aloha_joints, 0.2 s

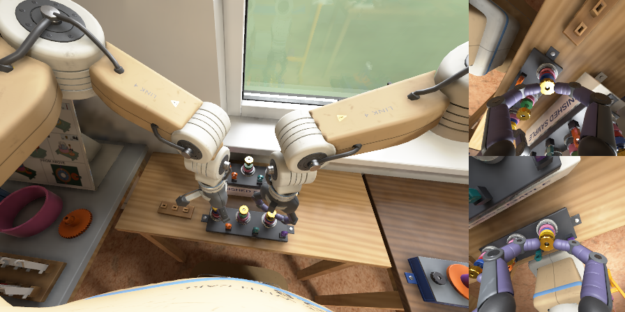R joints 99 -1 -116 105 -63 0 -47, 304 -70 67, 0 0 -100, -47 -88 0, 18, tips 0 -18 130, 0 17 131. L joints 103 0 -121 109 -58 1 54, 304 86 68, 0 0 -100, 79 61 0, 18, tips 0 18 130, 0 -17 130. Torso joints 465. Base. Camera 99 9 586, 61 8 -79, 12 -99 0
[1.800, -0.005, -2.108, 1.898, -1.005, 0.021, 0.945, 0.15, 0.000, 0.018, 0.130, 0.000, -0.017, 0.130, 1.735, -0.025, -2.020, 1.840, -1.104, 0.007, -0.812, 0.15, 0.000, -0.018, 0.130, 0.000, 0.017, 0.131, 0.465, 0.000, 0.000, 0.000]

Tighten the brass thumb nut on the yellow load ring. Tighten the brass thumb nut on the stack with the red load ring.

[1.858, -0.030, -2.162, 1.915, -0.930, 0.050, 0.494, 0.03, 0.000, 0.000, 0.118, 0.000, 0.011, 0.111, 1.699, -0.004, -1.955, 1.839, -1.179, -0.009, -0.347, 0.03, 0.000, 0.001, 0.118, 0.000, -0.011, 0.111, 0.461, 0.000, 0.000, 0.000]
